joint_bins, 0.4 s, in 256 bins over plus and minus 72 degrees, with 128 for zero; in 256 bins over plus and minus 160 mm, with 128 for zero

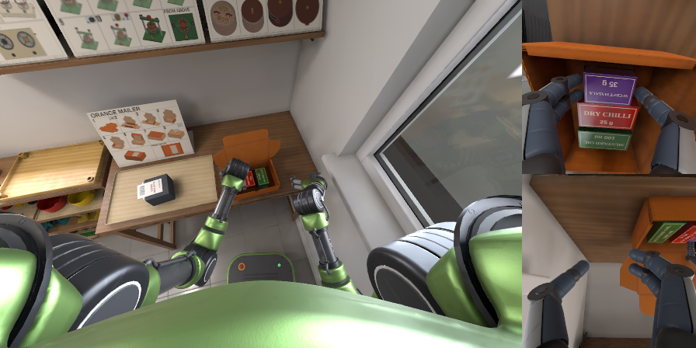R joints -16 -24 134 -47 -71 -74, 465 -198 993, 70 13 -70, -26 96 -8, 55, tips 0 -37 145, 12 35 146, -12 35 147. L joints -22 3 102 -23 -72 -145, 519 89 873, 0 0 -100, 97 22 0, 71, tips 0 45 145, 12 -44 146, -12 -44 146. Torso joints 676. Base. Head -2 60. Camera 99 -3 1665, 50 -2 -87, -3 -100 0

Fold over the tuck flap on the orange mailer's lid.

128 128 128 128 128 128 110 128 128 128 128 128 128 128 128 128 128 132 140 130 112 124 144 128 128 129 128 128 128 128 128 128 128 128 128 128 128 128
